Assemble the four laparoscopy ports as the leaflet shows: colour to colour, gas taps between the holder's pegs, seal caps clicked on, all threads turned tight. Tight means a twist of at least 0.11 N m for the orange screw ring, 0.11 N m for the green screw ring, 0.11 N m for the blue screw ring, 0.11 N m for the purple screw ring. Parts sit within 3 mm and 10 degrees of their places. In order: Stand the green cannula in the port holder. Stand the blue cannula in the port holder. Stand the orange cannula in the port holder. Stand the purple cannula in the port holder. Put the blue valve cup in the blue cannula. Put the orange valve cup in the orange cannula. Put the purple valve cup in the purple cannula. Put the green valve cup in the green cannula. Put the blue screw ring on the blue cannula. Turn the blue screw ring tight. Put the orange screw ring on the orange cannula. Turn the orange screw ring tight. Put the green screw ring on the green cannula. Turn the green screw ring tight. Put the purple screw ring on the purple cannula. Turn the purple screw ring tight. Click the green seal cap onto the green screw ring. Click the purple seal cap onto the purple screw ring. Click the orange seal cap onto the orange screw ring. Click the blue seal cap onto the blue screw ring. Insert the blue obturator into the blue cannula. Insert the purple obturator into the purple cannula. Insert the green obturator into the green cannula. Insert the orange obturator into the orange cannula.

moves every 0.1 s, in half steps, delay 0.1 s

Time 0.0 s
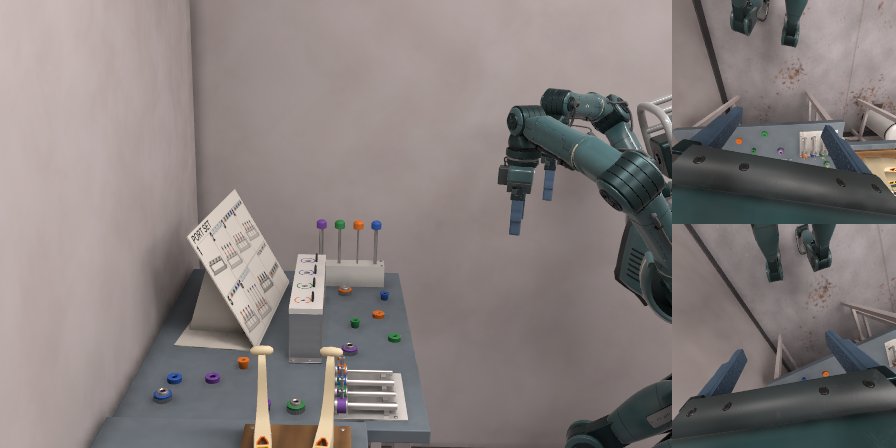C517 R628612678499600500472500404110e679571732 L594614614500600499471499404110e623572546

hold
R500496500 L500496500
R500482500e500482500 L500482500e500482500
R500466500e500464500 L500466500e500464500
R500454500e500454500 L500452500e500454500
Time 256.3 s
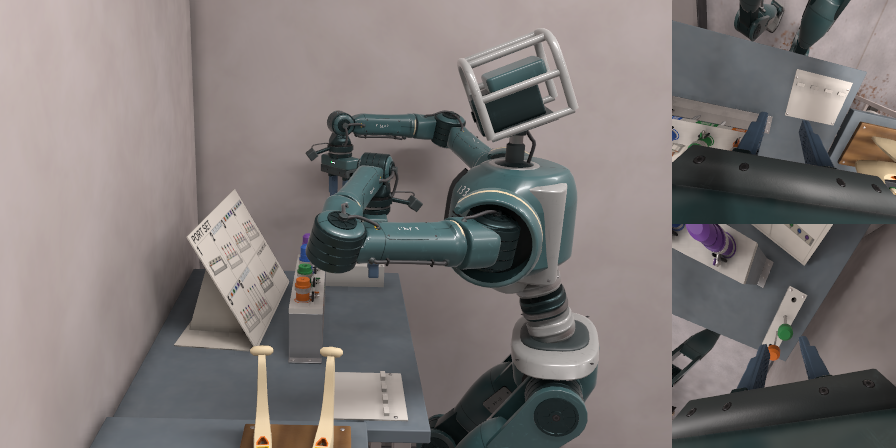C517 R503635728500600500436500576042e576586746 L520637605500600500500500400045e501597534

R500506500
hold
hold
hold
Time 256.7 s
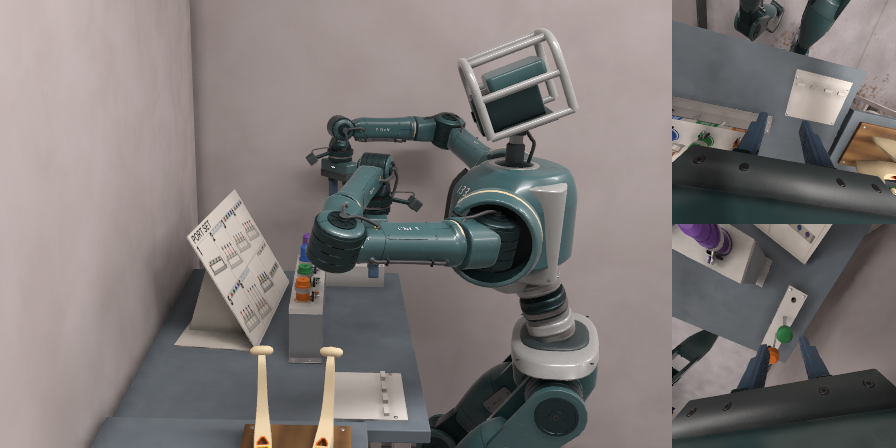C517 R503638729500600500436500577042e576587746 L520637605500600500500500400045e501597534

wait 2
R500520500
R500542500e499508502
R500556500
R500552500
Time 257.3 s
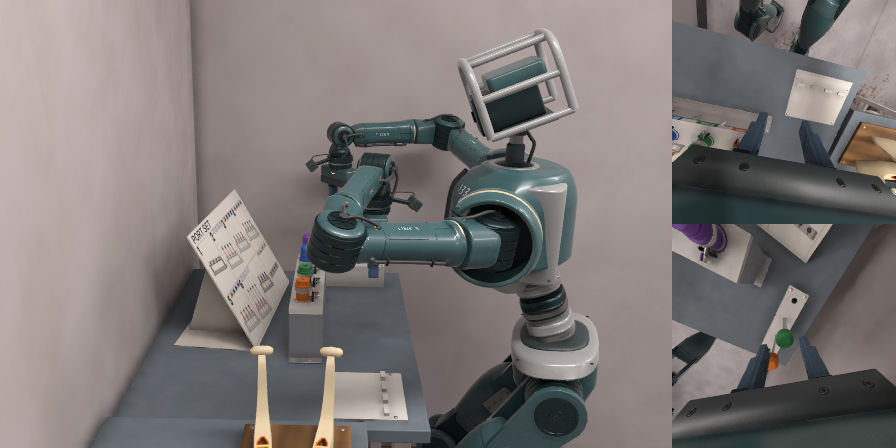C517 R503643729500600500436500577042e576588747 L520637605500600500500500400045e501597534

R500540500
R500526500
R500512500
hold
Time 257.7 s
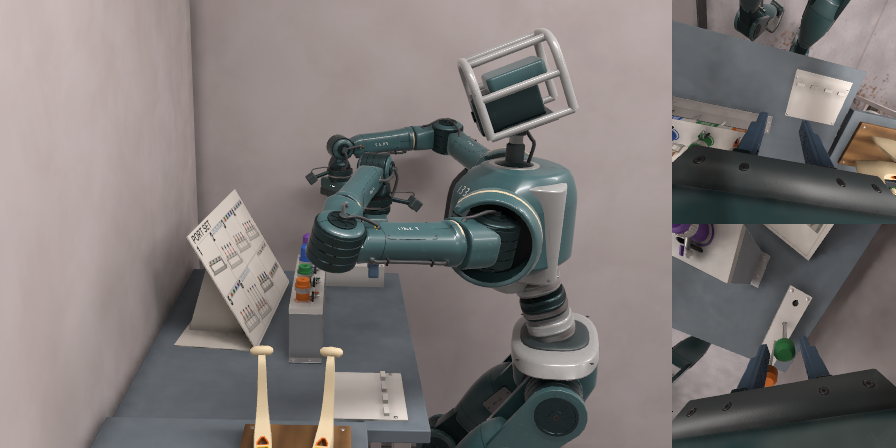C517 R503651729500600500436500577042e576591747 L520637605500600500500500400045e501597534

hold
R500500500500500500475
hold
hold
hold
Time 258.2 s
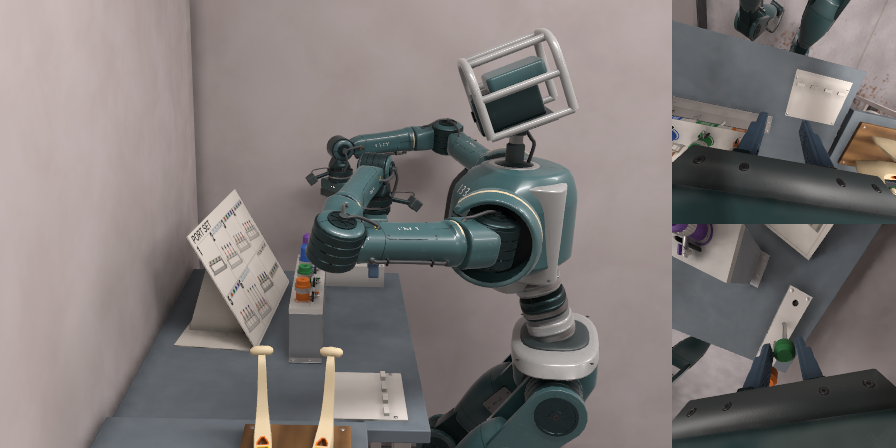C517 R503651729500600500436500577028e576591747 L520637605500600500500500400045e501597534

hold
hold
R500498500
R500490500
R500478500
